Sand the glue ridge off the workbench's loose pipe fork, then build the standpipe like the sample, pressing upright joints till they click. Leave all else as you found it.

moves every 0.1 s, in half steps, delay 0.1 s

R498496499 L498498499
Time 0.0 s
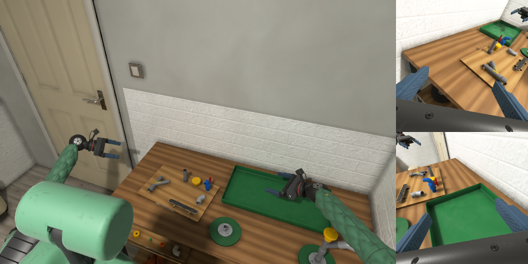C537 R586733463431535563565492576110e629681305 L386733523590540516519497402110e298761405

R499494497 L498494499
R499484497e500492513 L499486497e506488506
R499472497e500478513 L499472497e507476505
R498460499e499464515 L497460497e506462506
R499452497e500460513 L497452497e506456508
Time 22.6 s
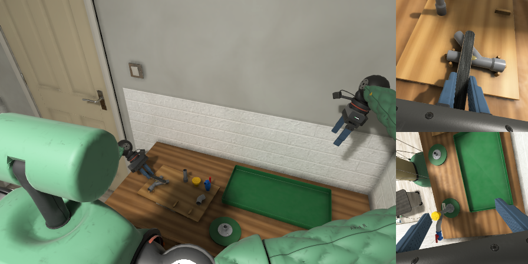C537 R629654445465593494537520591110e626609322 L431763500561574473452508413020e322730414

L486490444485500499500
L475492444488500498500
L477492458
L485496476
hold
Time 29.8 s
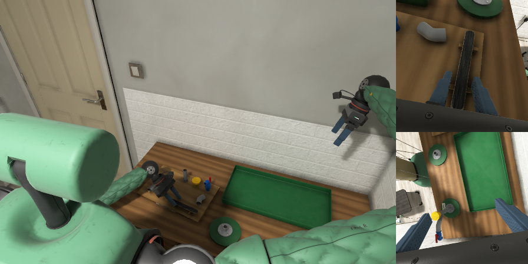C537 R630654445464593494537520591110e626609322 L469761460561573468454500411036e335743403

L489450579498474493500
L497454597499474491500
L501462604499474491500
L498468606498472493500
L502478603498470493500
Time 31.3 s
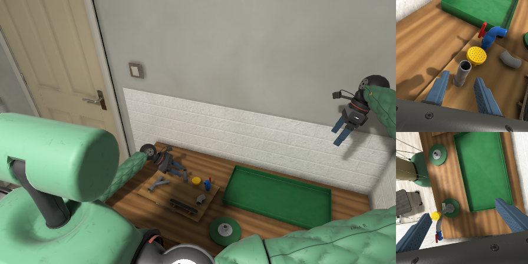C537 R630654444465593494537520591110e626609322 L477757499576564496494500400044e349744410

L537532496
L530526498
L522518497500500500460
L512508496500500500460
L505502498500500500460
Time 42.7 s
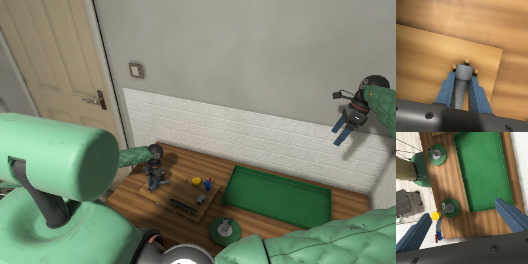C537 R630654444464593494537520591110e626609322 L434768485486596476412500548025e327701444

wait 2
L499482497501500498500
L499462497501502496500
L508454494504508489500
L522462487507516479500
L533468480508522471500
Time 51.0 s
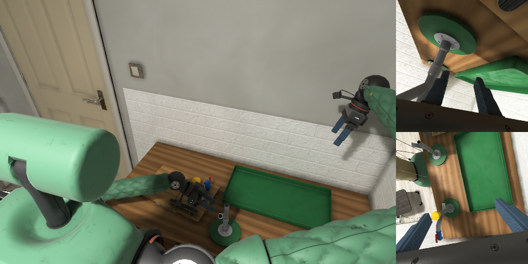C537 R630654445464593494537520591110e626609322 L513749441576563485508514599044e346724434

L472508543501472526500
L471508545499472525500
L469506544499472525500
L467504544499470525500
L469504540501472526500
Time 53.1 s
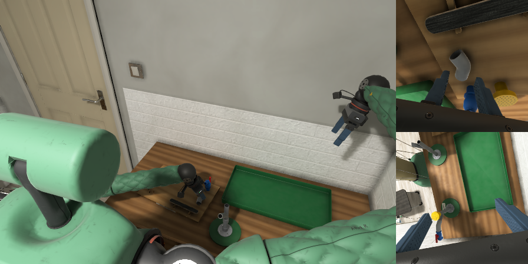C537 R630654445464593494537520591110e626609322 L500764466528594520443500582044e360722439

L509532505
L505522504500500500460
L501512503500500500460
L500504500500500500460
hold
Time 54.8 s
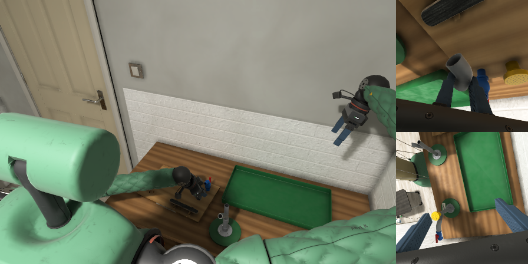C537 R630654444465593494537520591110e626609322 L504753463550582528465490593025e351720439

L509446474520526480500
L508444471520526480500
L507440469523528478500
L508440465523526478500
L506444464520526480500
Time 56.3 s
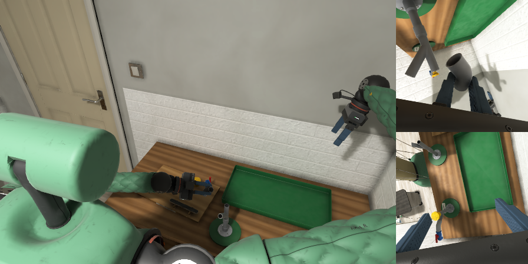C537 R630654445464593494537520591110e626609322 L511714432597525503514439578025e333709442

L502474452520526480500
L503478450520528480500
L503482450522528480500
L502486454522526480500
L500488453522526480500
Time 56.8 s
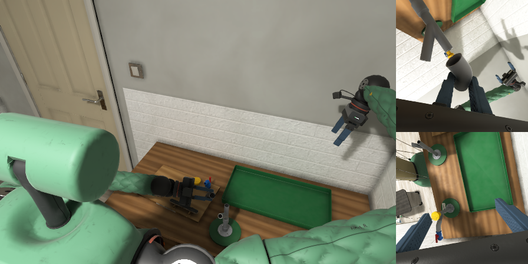C537 R630654445464593494537520591110e626609322 L513710421598510485518424562025e334700448

L500492451522528480500
L502496454521528482500
L501500456522528480500
L498504459522526480500
L497506461522526480500
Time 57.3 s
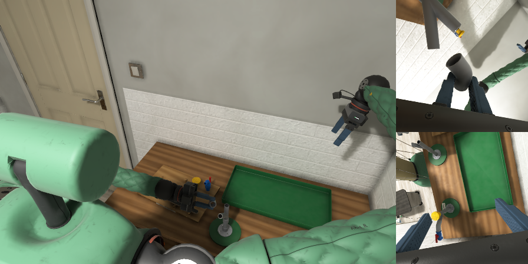C537 R630654445464593494537520591110e626609322 L513710410592498462515410542025e341690456

L499508461521526482500
L498510463521528482500
L499512468522528480500
L499512472522528480500
L496516475522526480500
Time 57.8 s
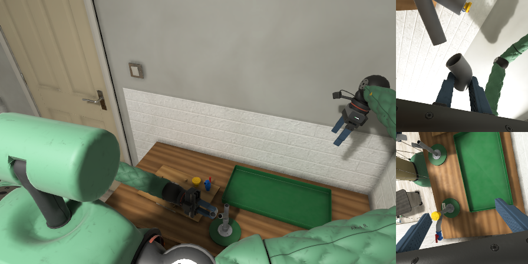C537 R630654445464593494537520591110e626609322 L514714400578492438505402518025e351684462

L497516480522526480500
L497516484519524481500
L501516492516520485500
L502518501512514490500
L501510503506508496500
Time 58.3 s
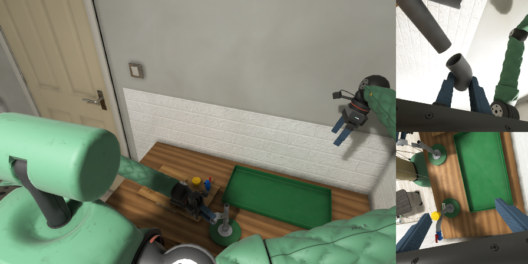C537 R630654445464593494537520591110e626609322 L514719398564493424494400504025e361681465

hold
hold
hold
L502500501
L505504504501498498500
L506506506
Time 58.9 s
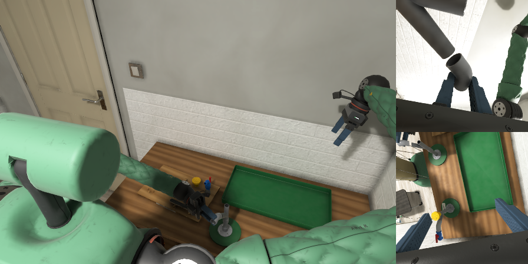C537 R630654444464593494537520591110e626609322 L515720399564493424494400504025e362682465

L504504506500498500500
L502504505
L502506505
L502508505502502501500
L504508508
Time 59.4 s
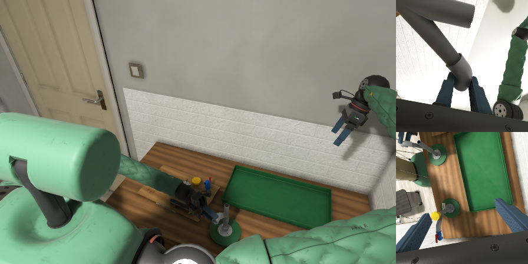C537 R630654444465593494537520591110e626609322 L516722401564494424494400503025e364683465

L504508508501502503500
L503508510501502503500
L502506507503504503500
L500504506505506504500
L499500504504508506500
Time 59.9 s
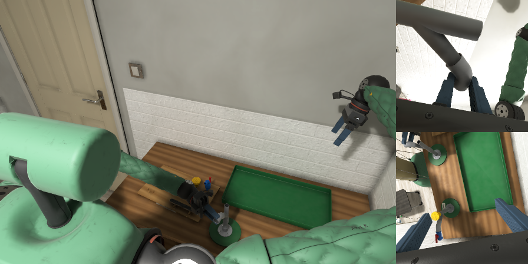C537 R630654445464593494537520591110e626609322 L517725403562497422497400502025e367680466

L497500501504506506500
L497498501503504503500
hold
hold
L497498501502498501516
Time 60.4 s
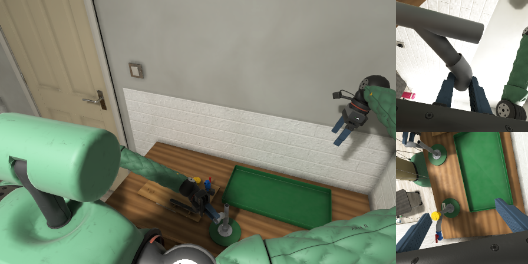C537 R630654445464593494537520591110e626609322 L517725403559500419500400500025e370676468

hold
L497498501500500500500
hold
hold
hold
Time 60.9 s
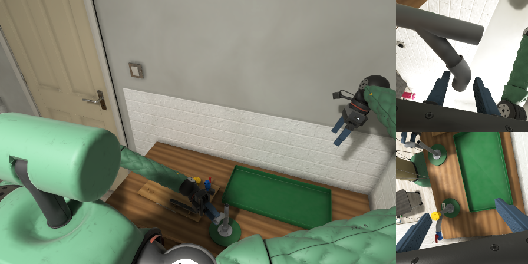C537 R630654445464593494537520591110e626609322 L517725404559500419500400500041e370676468

hold
hold
L497498497
L498498495
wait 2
L498496499
hold
L490496509
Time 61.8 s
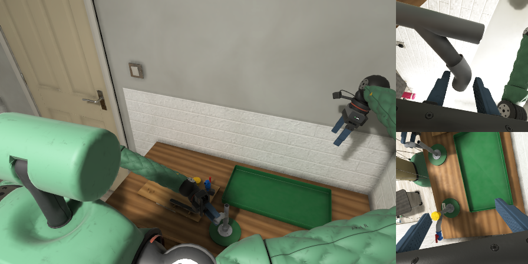C537 R630654445464593494537520591110e626609322 L517725403559500419500400500041e370676468

L475498527e490490503
L469500540510498497500
L471504545524496494500
L476508544532496492500
L477512547534494493500
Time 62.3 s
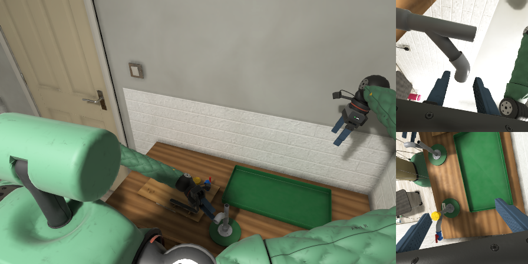C537 R630654445465593494537520591110e626609322 L511726413561509421497401486041e363669469

L477514553537494492500
L475516559537494492500
L475516565537494492529e481462506
L471520570537494492500
L469522576537494492500
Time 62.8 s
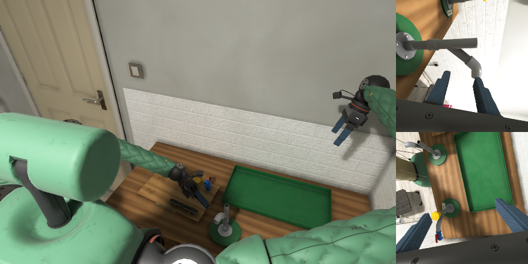C537 R630654445464593494537520591110e626609322 L506731428566527430492410457053e354659471

L467526580537494492500
L469526580537494492500
L466528583536494494500
L463528585536494494500
L463528585537494492500e479498494
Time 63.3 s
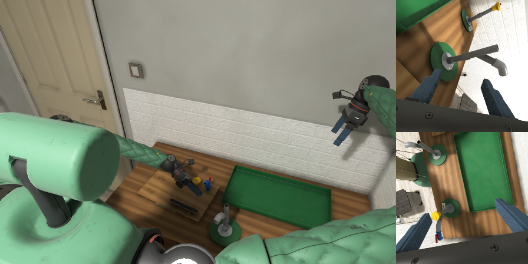C537 R630654445464593494537520591110e626609322 L498738450572543446489430430070e345655469

L463528585537494492500
L463530585537494492500
L465530581537494492500
L469528576537494492500
L471526575537492492500
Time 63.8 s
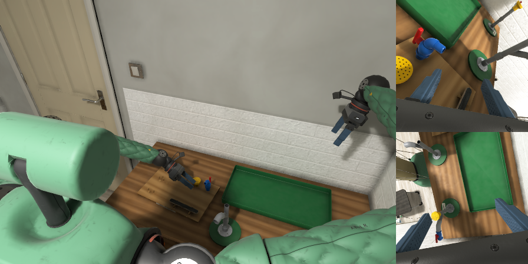C537 R630654445464593494537520591110e626609322 L489747472578552466489458410070e336657466

L474526567537492492500
L479526558537494492500
L485520548537494492500
L495518537532494492500
L505516523525496494500
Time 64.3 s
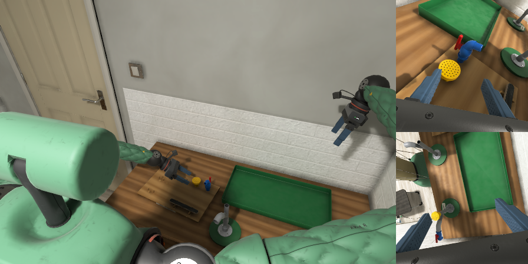C537 R630654445464593494537520591110e626609322 L484754489584554490493493401070e331663463

L506510513516496497500
L503502503
hold
hold
hold
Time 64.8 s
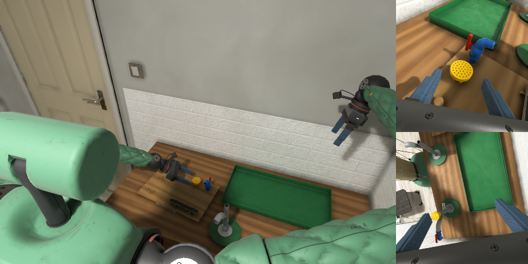C537 R630654445464593494537520591110e626609322 L485756491585553495494500400070e332665463

L513508498
L530520498501502498500
L542526496
L541526498
L535518498
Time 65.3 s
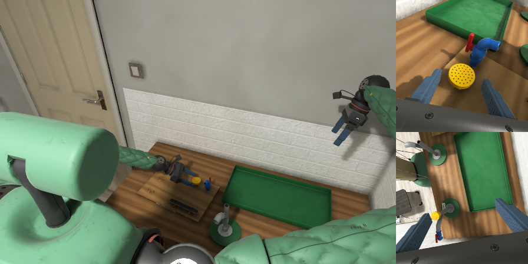C537 R630654445464593494537520591110e626609322 L493761490585553494493500400070e339671464

L524514498500498500460
L512506496500498500460
L505500498500500500460e523504506
L500498500500500500460e518506504
L500498500502500501490
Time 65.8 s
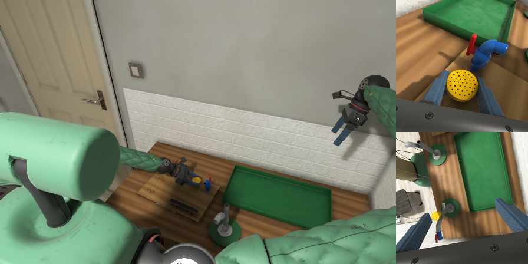C537 R630654444465593494537520591110e626609322 L497764490585553495494500400046e343671465

L498498499502500501490
L498498499500500500490
hold
hold
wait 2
L497478497
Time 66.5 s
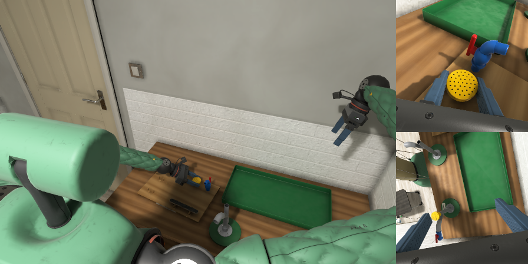C537 R630654444464593494537520591110e626609322 L497764490585553495494500400046e344671465

L498456495
L497434478500506500500
L495426456500512500500
L496418435500516500500
L498418421500516500500
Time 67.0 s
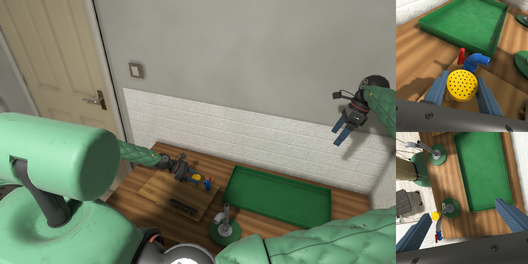C537 R630654445464593494537520591110e626609322 L497748482584553489488500401046e341657468

L506424413500516500500
L510426408500516500500
L516432408500514500500
L523436406500514500500
L530442403500516500500
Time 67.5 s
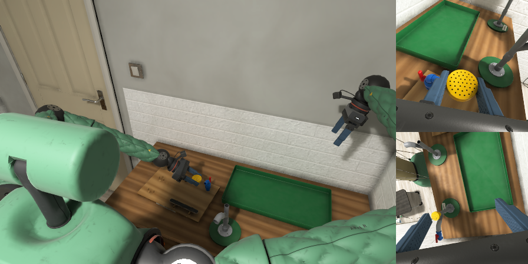C537 R630654444464593494537520591110e626609322 L500730459582553479475500403046e344638471

L537444403500516500500
L544448405500514500500
L552452408500514500500
L559456411500516500500
L566458415498516499500
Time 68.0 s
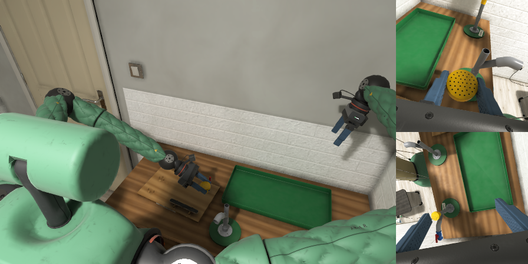C537 R630654444464593494537520591110e626609322 L513718435578553468462500407046e364623474

L572464422498518499500
L572474430501518498500
L557492446501516498500e573532503
L536508466500514500500
L514508486
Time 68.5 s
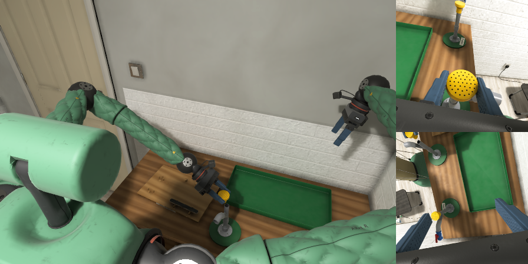C537 R630654445464593494537520591110e626609322 L529714419573553456449500414046e383623475

hold
hold
hold
L501502498
L503508499
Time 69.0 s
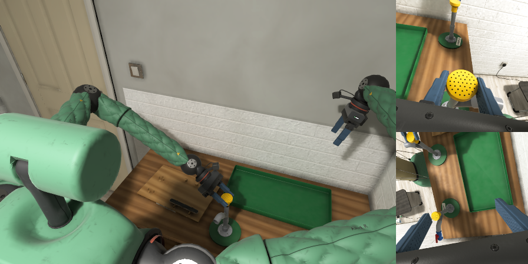C537 R630654444465593494537520591110e626609322 L530715419572553456448500415046e384624475

L500510500
L497510501501498498500
L496510501501494498500
L496512499500490500500
L499514497500490500500
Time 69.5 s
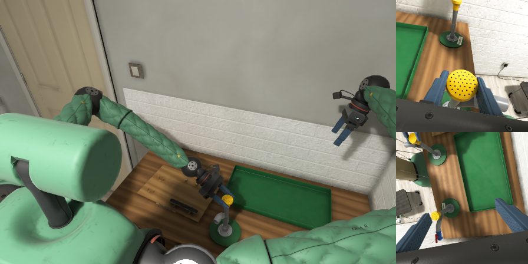C537 R630654445465593494537520591110e626609322 L530719419574553459451500413046e385626475

L501516498500490500500
L498520499500492500500
L498518499500494500500
L496518499
L497522497
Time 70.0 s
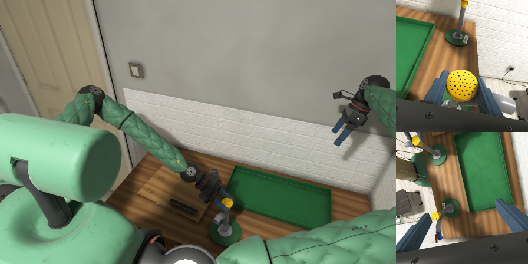C537 R630654444464593494537520591110e626609322 L531722419577552463456500410046e387626475

L497530497
L499534497
hold
L499536497
hold
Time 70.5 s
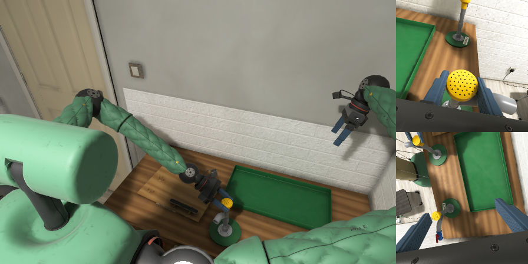C537 R629654444465593494537520591110e626609323 L530723419578551463457501410046e386630475

hold
L497522497
L497510497
L499500497
L497492497
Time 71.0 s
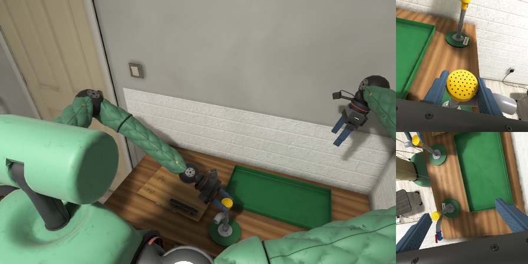C537 R630655445464593494537520591110e626610323 L531723419577551463457500410046e386628475

hold
L497490497
hold
hold
L497490497500500500516
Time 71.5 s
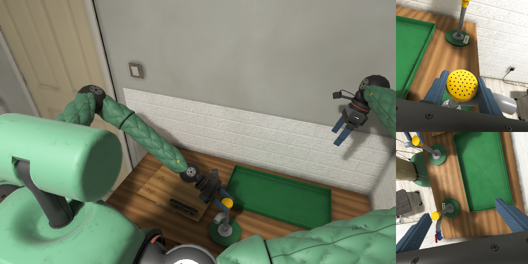C537 R630654445465593494537520591110e626609322 L531723419577553463457500410046e388624475

hold
hold
L494498500
hold
hold
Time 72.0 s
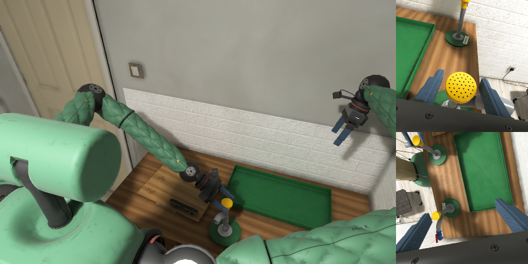C537 R630654444465593494537520591110e626609322 L530722419577553463457500410062e388624475

hold
hold
hold
L479486505
L462474516
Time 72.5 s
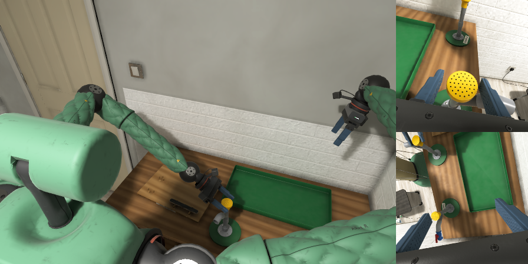C537 R630654445464593494537520591110e626609322 L530722419577553463457500410062e386623475

L450472533
L445478546
L452502568500502500500
L463526585500504500504
L469544593
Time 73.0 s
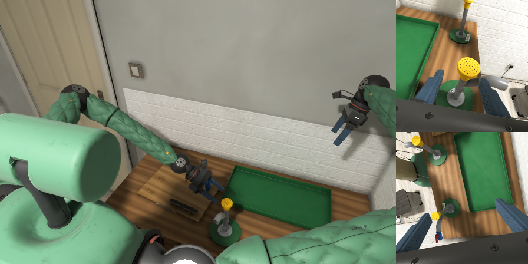C537 R630654444465593494537520591110e626609322 L517720435576553462455500411062e365631475

L472546592500502500500e455596490
L470550591
L471548587
L468550589500502500500
L468550589
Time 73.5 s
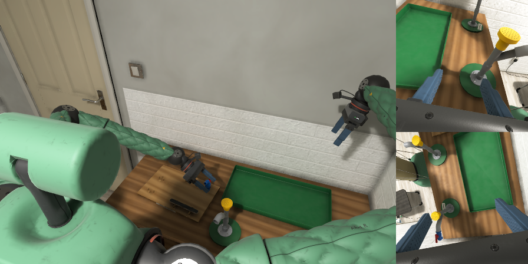C537 R630654444464593494537520591110e626609322 L510734460575553461454500411066e353652472

L469552587
L469552587501500498500e506558489
L469554587e514556490
L474554578500502500500e523558489
L486552557e534550493
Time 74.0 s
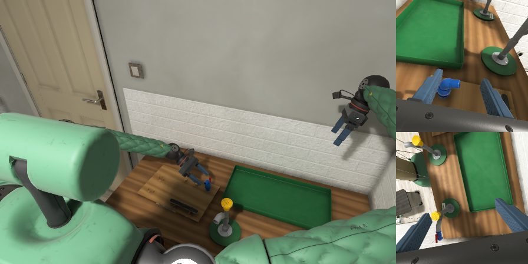C537 R630654445464593494537520591110e626609322 L503747481575553460453500412066e351666468

L499538532502502501500e539538497
L504520512
hold
hold
hold
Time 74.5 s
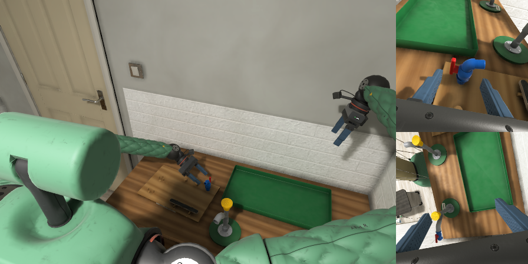C537 R630654445464593494537520591110e626609322 L503754487574553459451500413066e354670468

L512508491
L526520486
L535526480
L535522480
L528518482
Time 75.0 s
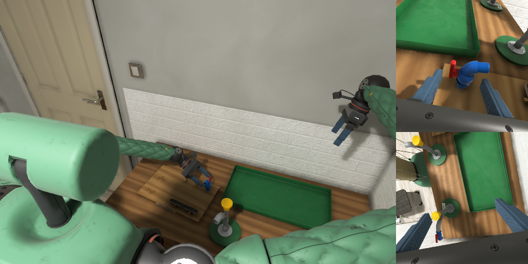C537 R630654445464593494537520591110e626609322 L508759484574553459451500413066e361674468

L521512484500500500460
L510506491500500500460
L504502495501500498460
L501498498501500498460
L499496497500500500490
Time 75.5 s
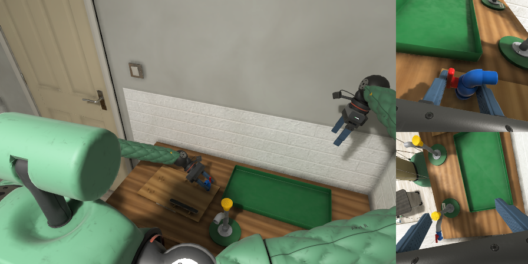C537 R630654445465593494537520591110e626609322 L513762482574553459451500413045e363677467

L498498499500500500490
L498496499500500500490
hold
hold
hold
L496478499
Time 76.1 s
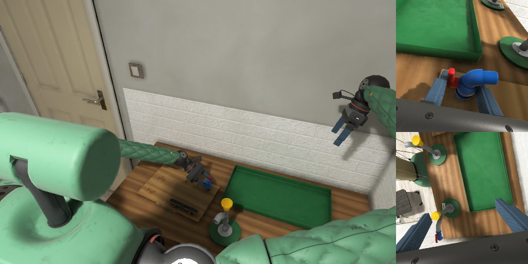C537 R630654445464593494537520591110e626609322 L513762482574553459451500413045e364676467

L497460497503500499500
L491446490509500493500e487478506
L481446481517500487500e468482501
L473442469525498483500
L467438456528498480500
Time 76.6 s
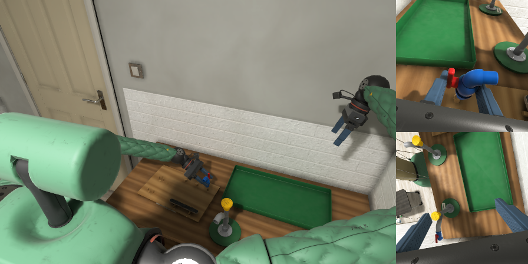C537 R630654445464593494537520591110e626609322 L510749478578552466453514413045e354669468

L463436444529498478500
L458432434531498477500
L459432424531500477500
L461436420529500478500
L463444413529500478500
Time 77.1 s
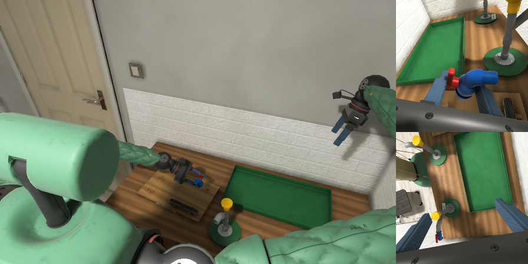C537 R630654444464593494537520591110e626609322 L499732459589541482461549422045e334662464

L469446408528498480500
L475452402526498480500
L480458402526500480500e501474504
L486466397528500480500e511490506
L490470392531500479500e524500509
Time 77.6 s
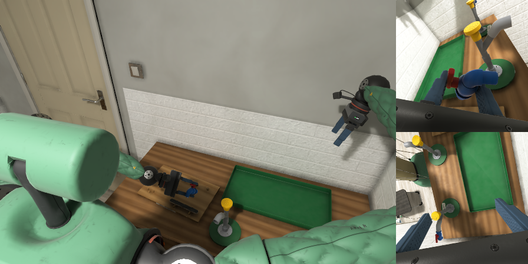C537 R630654444464593494537520591110e626609322 L494722436595529491472571436045e330650465

L497478390531498477500e538518512
L506486394529498478500e551538512
L513494392529498478500e564554512
L520498397531500477500
L526504403531500477500
